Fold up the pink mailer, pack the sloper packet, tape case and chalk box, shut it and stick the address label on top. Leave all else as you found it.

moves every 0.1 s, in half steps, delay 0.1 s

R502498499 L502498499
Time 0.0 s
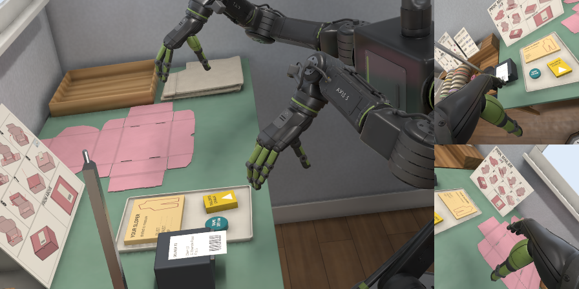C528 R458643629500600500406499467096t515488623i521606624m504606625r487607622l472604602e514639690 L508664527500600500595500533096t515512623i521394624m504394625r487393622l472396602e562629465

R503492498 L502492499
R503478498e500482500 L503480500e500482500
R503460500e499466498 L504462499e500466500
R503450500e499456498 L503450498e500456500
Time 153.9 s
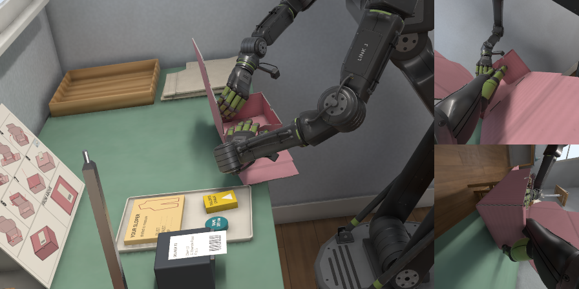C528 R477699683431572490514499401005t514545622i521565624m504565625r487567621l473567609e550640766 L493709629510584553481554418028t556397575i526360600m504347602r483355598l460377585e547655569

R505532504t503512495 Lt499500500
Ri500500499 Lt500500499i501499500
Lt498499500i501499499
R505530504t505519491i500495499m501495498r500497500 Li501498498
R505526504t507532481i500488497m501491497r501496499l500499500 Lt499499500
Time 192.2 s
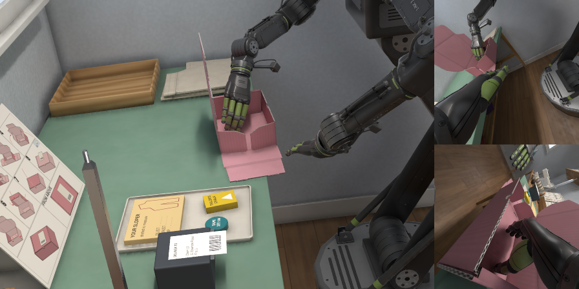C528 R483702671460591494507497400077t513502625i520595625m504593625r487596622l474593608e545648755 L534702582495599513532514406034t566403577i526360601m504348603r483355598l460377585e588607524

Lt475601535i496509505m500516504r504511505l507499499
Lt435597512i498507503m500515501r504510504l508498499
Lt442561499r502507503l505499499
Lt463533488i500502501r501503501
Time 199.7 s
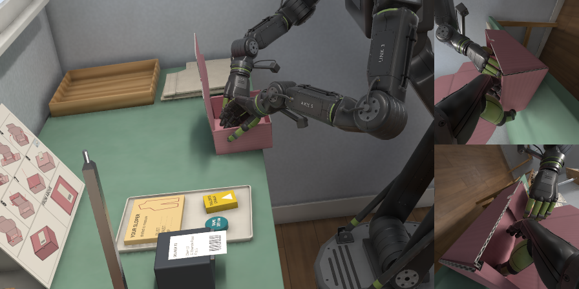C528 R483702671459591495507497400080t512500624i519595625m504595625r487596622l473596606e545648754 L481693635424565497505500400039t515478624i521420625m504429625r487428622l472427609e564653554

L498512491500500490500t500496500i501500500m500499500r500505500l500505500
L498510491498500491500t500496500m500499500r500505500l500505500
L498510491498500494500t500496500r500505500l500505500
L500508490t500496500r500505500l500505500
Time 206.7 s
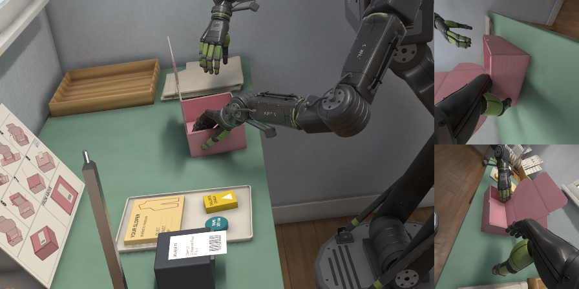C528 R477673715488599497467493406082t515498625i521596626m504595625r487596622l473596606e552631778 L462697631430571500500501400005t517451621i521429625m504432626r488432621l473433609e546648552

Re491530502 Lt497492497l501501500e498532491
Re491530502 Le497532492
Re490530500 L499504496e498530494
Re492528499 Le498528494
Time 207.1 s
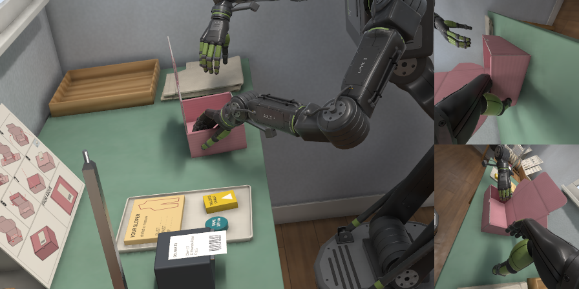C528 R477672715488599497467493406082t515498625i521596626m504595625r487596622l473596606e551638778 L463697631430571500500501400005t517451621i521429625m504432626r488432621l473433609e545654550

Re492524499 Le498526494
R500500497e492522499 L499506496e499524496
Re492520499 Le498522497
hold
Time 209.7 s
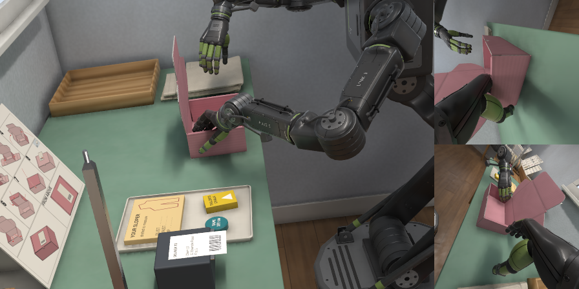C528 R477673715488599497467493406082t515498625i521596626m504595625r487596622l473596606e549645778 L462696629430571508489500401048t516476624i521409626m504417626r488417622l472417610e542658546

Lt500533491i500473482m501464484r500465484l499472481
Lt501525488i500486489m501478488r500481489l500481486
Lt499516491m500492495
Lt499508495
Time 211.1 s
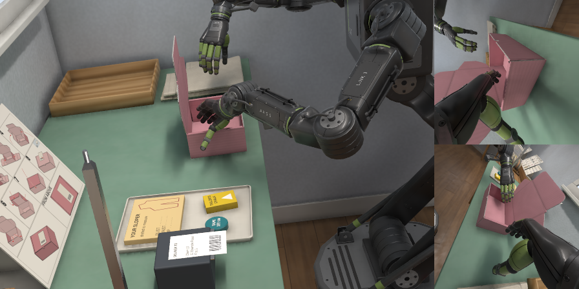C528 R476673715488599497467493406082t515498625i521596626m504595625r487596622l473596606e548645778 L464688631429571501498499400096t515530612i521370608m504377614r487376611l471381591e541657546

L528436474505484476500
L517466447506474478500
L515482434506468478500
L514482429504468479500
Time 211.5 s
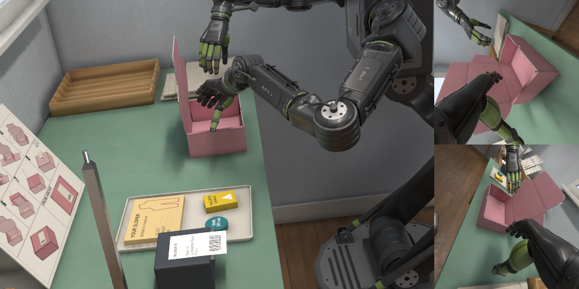C528 R476673715488599497467493406082t515498625i521596626m504595625r487596622l473596606e548645778 L470676626441580494512501401096t515530612i521377612m504377614r487376611l471381591e541651543

L514482429506468481500
L512482430506468481500
L512482430504468479500
L508482431504466479500
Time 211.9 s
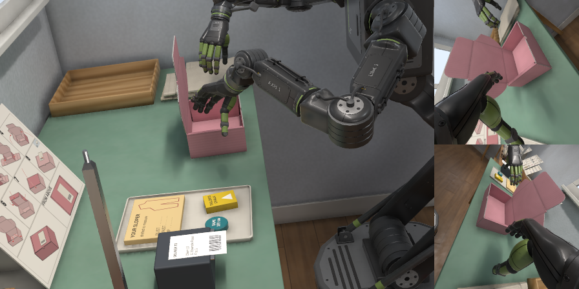C528 R477673715488599497467493406082t515498625i521596626m504595625r487596622l473596606e548645778 L473672610456589485536502407096t515530612i521377612m504377614r487376611l471381591e547646537

L493488435508466484500
L477496440510468487500
L468498441510468490500
L465498444510466490500
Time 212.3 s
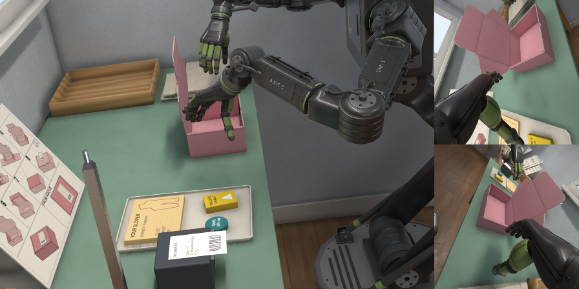C528 R477673715488599497467493406082t515498625i521596626m504595625r487596622l473596606e548645778 L472671596472594482558501418096t515530612i521377612m504377614r487376611l471381591e551643534

L468498444510466490500
L468496444510468490500
L465498444508466491500
L462502446508466491500
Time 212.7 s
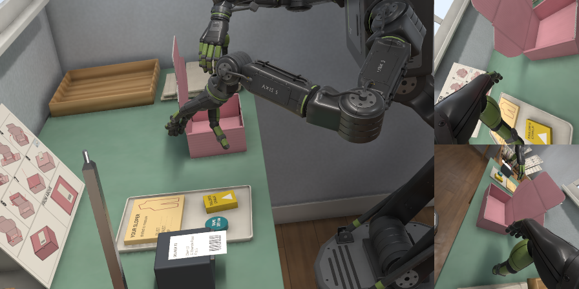C528 R476673715488599497467493406082t515498625i521596626m504595625r487596622l473596606e548645778 L465671584485598484576501435096t515530612i521377612m504377614r487376611l471381591e551642534

L453508448510466493500e480496510
L445512451510466497500
L442512453509466498500
L443514455509466498500
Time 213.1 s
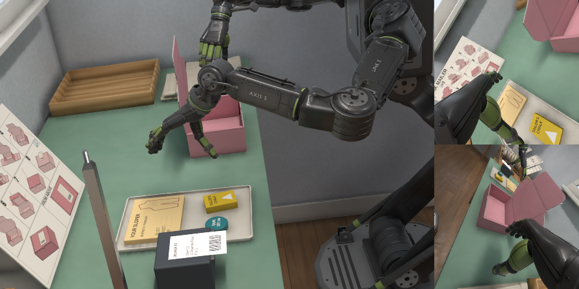C528 R477673715488599497467493406082t515498625i521596626m504595625r487596622l473596606e548646778 L455672573494599489590501457096t515530612i521377612m504377614r487376611l471381591e546642537

L443514455509466498500
L442514453509464498500
L443512455510464500500
L447512457510468500500
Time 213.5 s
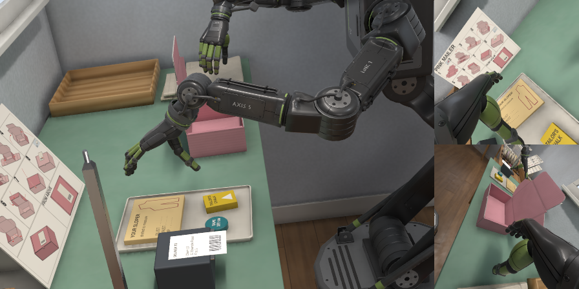C528 R476673715488599497467493406082t515498625i521596626m504595625r487596622l473596606e548646778 L442676564499600496598500481096t515530612i521377612m504377614r487376611l471381591e539643542

L467508473504480499500
hold
hold
hold
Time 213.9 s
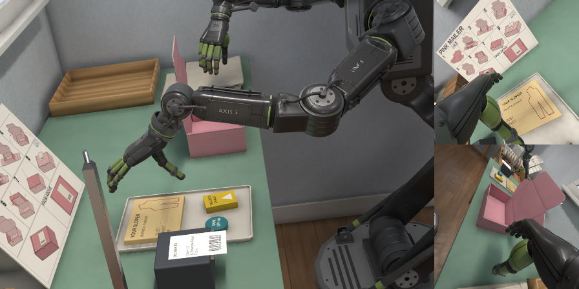C528 R476673715488599497467493406082t515498625i521596626m504595625r487596622l473596606e549646778 L434678558501600500600499497096t515530612i521377612m504377614r487376611l471381591e533643547

hold
hold
L502500499
hold
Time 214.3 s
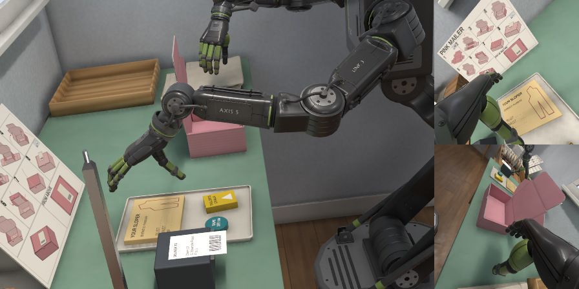C528 R477673715488599497467493406082t515498625i521596626m504595625r487596622l473596606e549646778 L434678558500600500600500497096t515530612i521377612m504377614r487376611l471381591e533643547

hold
hold
L504526502
L505554506
L507566510
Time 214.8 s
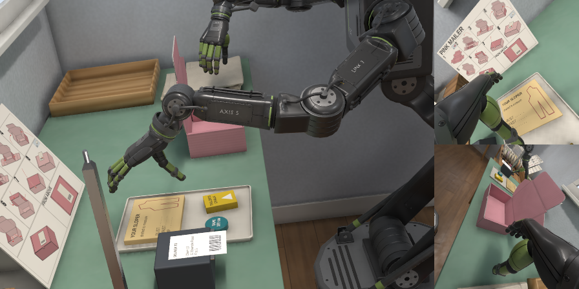C528 R477673715488599497467493406082t515498625i521596626m504595625r487596622l473596606e549646778 L434680558500600500600500497096t515530612i521377612m504377614r487376611l471381591e533644547

L507564510
L505564506
L504564502
L503558500
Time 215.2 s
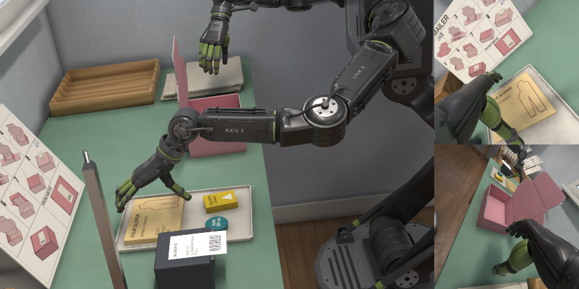C528 R477673715488599497467493406082t515498625i521596626m504595625r487596622l473596606e549646778 L435695560501600500600499497096t515530612i521377612m504377614r487376611l471381591e535650548

L502548499
L503526500
hold
Li500499500m501501500
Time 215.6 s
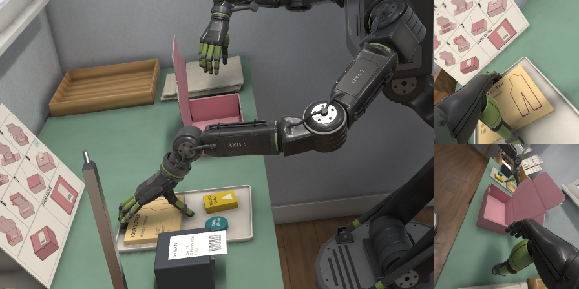C528 R477672715488599497467493406082t515498625i521596626m504595625r487596622l473596606e549646778 L435704560499600500600501497096t515530612i521377612m503375613r487376611l471381591e535654550

Lt500496503i500502501m501503501
L503502500t500489506i500505503m501505502r500505504l500503503
L503494500t501477510i500512505m500508503
L503488500500502500500t502462513i500518507m500513504
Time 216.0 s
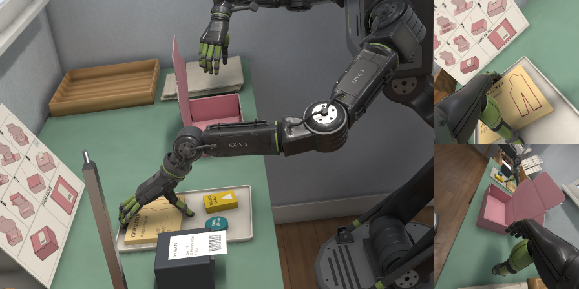C528 R477673715488599497467493406082t515498625i521596626m504595625r487596622l473596606e548646778 L435704560500600500600500497096t515527614i521379614m504376613r487379613l471383592e535654550

L503488500t503462511i499518506m500511503
Lt502465509i499519506m500509503r500508503l500501501
L500496500i499520506r500509504
L500494500t501468507i499521507m500511504l500502501
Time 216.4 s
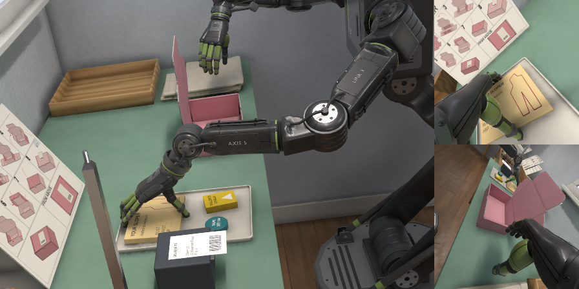C528 R476673715488599497467493406082t515498625i521596626m504595625r487596622l473596606e548646778 L435703560500600500600500496096t516517619i521381615m504381615r487381614l471385594e536654550

L501486502t499469506i500522507
L501472502m501511503r501509503e502486493
L503444500500500507500e510476480
L504416499501500514500e519478473
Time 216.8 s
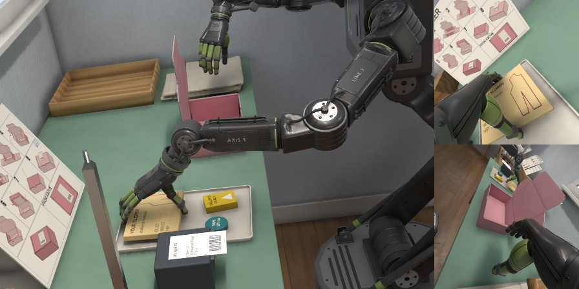C528 R476673715488599497467493406082t515498625i521596626m504595625r487596622l473596606e549646778 L435699560499600500600501496096t516516620i521382615m504382616r487382615l472386595e536652549

L504400499500500520500e521478472
L506402501502500519500t497470506
L504436502501500512500
L501476502
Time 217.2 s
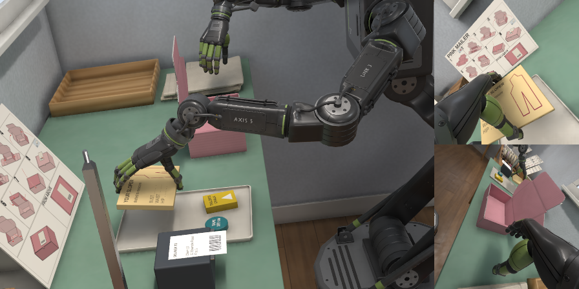C528 R477672715488599497467493406082t515498625i521596626m504595625r487596622l473596606e549645779 L435680560486599501599514496096t516516620i521383616m504383616r488383615l471386595e540647543

hold
hold
L540488517501498504500t498471506i500521507
L579478538500498510500
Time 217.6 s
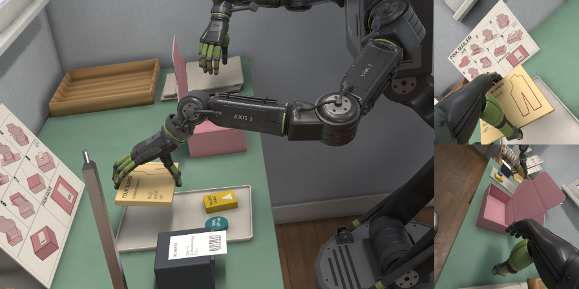C528 R476673715489599497467493406082t515498625i521596626m504595625r487596622l473596606e549645778 L436679560486599501599514497096t515516620i521383616m504383616r488383615l471386595e540647542

L599476545500498510500
L597478545502500509500
L592480546502500509500t499472506i499521506
L591480547502498509500
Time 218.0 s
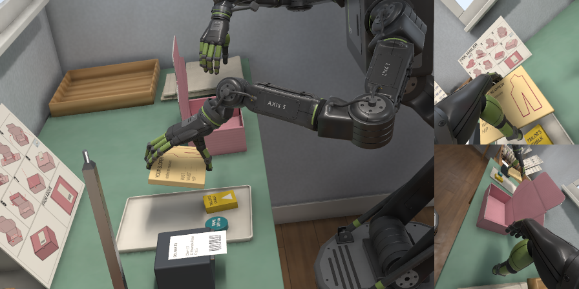C528 R477672715488599497467493406082t515498625i521596626m504595625r487596622l473596606e549645779 L456675569478597500597522498096t514517620i521383616m504383616r488383615l471386595e555646533

L587480552500498507500
L579482558500498507500
L558488577502498509500e500502500
L537492592500498510500
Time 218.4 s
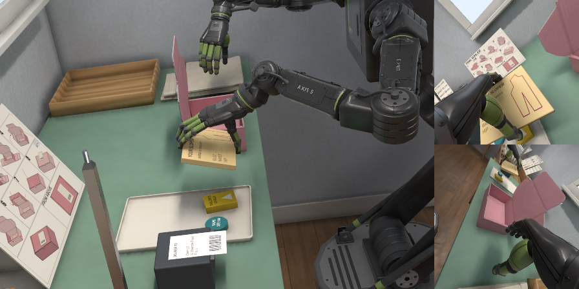C528 R477673715488599497467493406082t515498625i521596626m504595625r487596622l473596606e548645778 L472671580471596500596529501096t515517620i521384616m504383617r488383615l471386595e566642528

L526492603500496510500t499473506r500508503
L523492603500496507500
L514496602500498507500
L506500601
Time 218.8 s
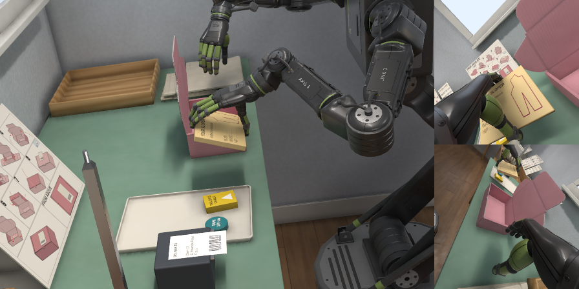C528 R476673715489599497467493406082t515498625i521596626m504595625r487596622l473596606e548646778 L477670601465594499593535503096t515518620i521384616m504383617r488384615l471386595e556651534

L499500601500500503500e420546580
L497502602e422536586
L496502601500500503500t498474506m500509503e430530590
L498502600e439526591
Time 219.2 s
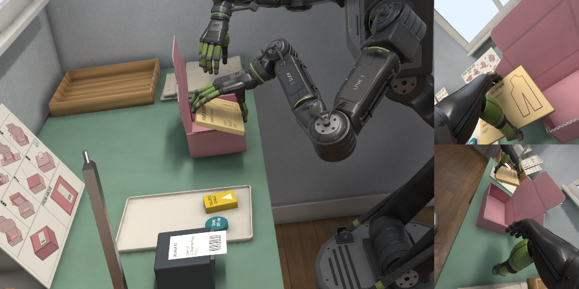C528 R476673715488599497467493406082t515498625i521596626m504595625r487596622l473596606e548645778 L477671623463593499593537503096t515518620i521384616m504384617r488384615l471386595e539661552

L499500601500500503500e445522597
L498500600501500504500e454516598
L498502600e461510597
L495504596500502503500r501508503e469504591
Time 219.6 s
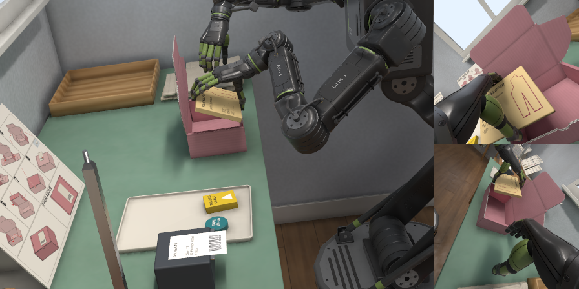C528 R477673715488599497467493406082t515498625i521596626m504595625r487596622l473596606e548646778 L476672645461592498592539503096t514518619i521385617m504384617r488384616l471386595e527666573

L484510582500502507500e480504573
L476516561502500509500e489504551
L483512530502500506500
L496502508
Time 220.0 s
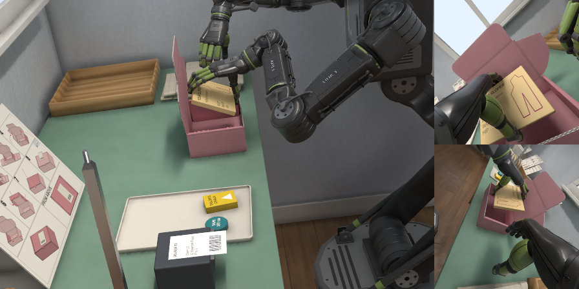C528 R477673715488599497467493406082t515498625i521596626m504595625r487596622l473596606e548646778 L472675662457590498590543503096t515519619i521385617m504384618r488385616l471386595e522667589

L500498497
hold
L502500496
L504508499
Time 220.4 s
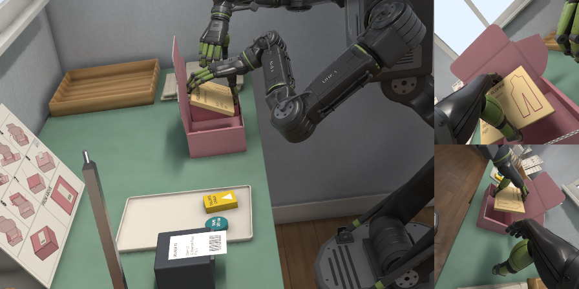C528 R477673715488599497467493406082t515498625i521596626m504595625r487596622l473596606e548646778 L471675662456590499590544503096t515519619i521385617m504384618r488385616l471386595e522667590

L507516500t499472506i499520506m501508502r500508503
L506526498500500503500
L503534498
L502540499500500500500
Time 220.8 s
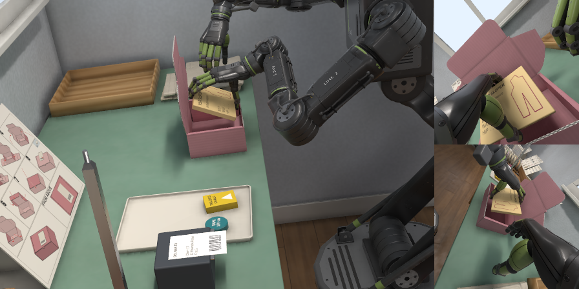C528 R477673715488599496467493406082t515498625i521596626m504595625r487596622l473596606e548646778 L472680662455589499589545503096t515519619i521386617m504385618r488385616l471386595e523669589

L502542499500500493500r500506502
L499550498501500482500e507508500
L496552498501500472500
L493552498502500466500
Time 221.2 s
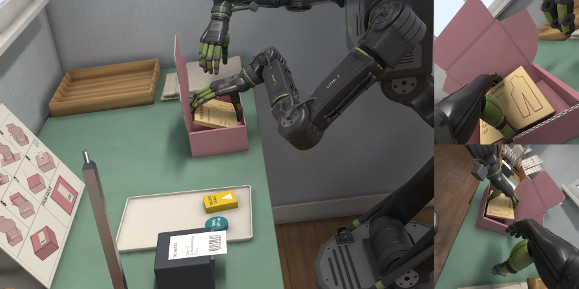C528 R477673715488599497467493406082t515498625i521596626m504595625r487596622l473596606e548646778 L472690662464593499593536503096t515519619i521386617m504385618r487385616l471386595e526672589

L493548498502500466500
L498526497502500479500
hold
hold
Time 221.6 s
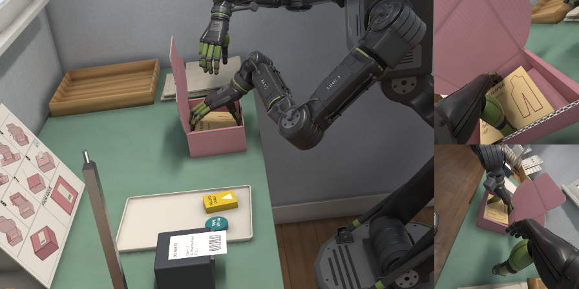C528 R477673715488599497467493406082t515498625i521596626m504595625r487596622l473596606e548646778 L471698662482598500598518503096t515519619i521386617m504385618r487385616l471386595e526673590

hold
L502500499t500484505i500510503m500503501r500503501
Lt499500500i500500501m499500500r500500501
Lt500501500i500499500m500499500r500499500l500499499
hold
Lt500499500i500502500
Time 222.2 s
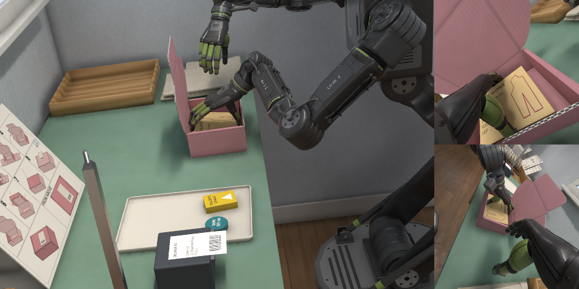C528 R477673715488599497467493406082t515498625i521596626m504595625r487596622l473596606e548646778 L471699662482598499598518503096t514521618i521383617m504384618r487383616l471386594e526673590

hold
Lr500502500
Lt500498500i500503501m500501499
Lr500502500
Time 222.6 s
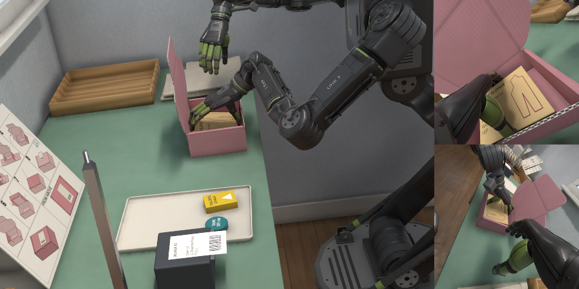C528 R476673715488599496467493406082t515498625i521596626m504595625r487596622l473596606e548646778 L471699662482598499598518503096t515521618i521383616m504384618r487383616l471385594e526673590

Lt499498501i500503501
L502498496i500503501r500502501
Lt499497501
L502498496t499496502i499503502r500502501
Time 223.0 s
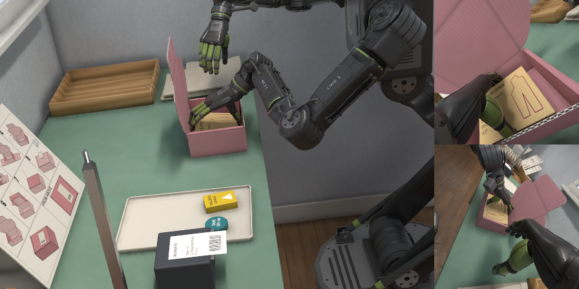C528 R477673715488599496467493406082t515498625i521596626m504595625r487596622l473596606e548646778 L471699662482598499598518503096t515522618i521384616m504384617r487384616l471385594e526674590

Li499504502m500501500r500503501
Lt499496502
Lt499495502m500501501
L503494498500500500500t500493503i500500501m500497500r501500500l500502502
L504480499500502510500t500477506i500507503m500501501r500501501
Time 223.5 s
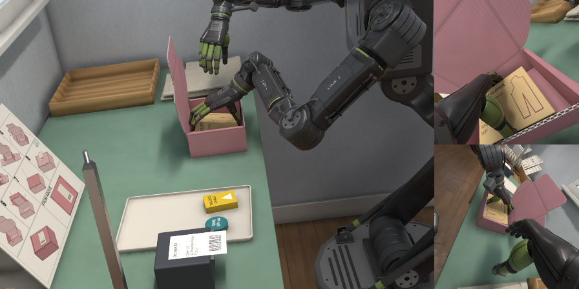C528 R477673715488599497467493406082t515498625i521596626m504595625r487596622l473596606e548646778 L471699662482598499598518503096t515522618i521384616m504384617r487384616l471385594e526674590

L503460500500502520500t501460506i500516505m500507501r500504502
L501436502499502518500t501455505i499521506m500511502r500507503e484480499
L500420500t501459505i499523507m500512503r500509503e476470505
L497414500502500499500m500512503l500500501e472464513
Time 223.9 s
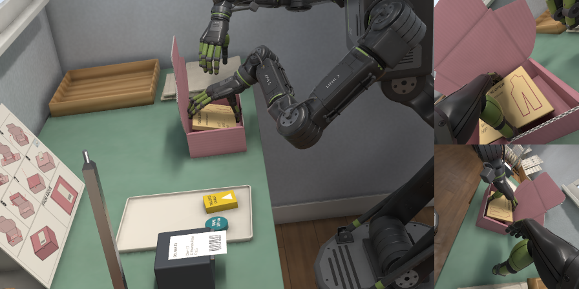C528 R477673715488599497467493406082t515498625i521596626m504595625r487596622l473596606e548646778 L471689662472596499596528502096t516515620i521382616m504383617r487382615l472387596e525672589

L497422500501500492500t500460504m501512503r501509503e472464519
L497450500500500493500r501508503e481474514
L500480500
hold
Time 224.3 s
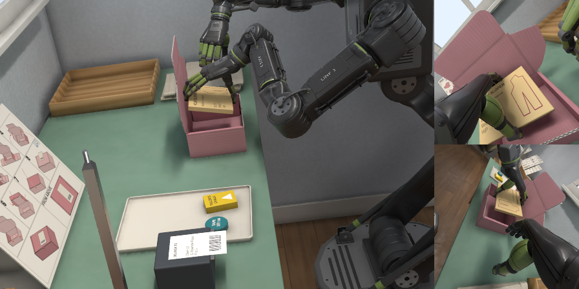C528 R476673715488599496467493406082t515498625i521596626m504595625r487596622l473596606e548646778 L470677663476597499597524502096t516515620i520383616m504383618r487383615l472387596e520665592

Lt498460504
L503498490500502500500
L505496456499508496500
L507494417498516491500
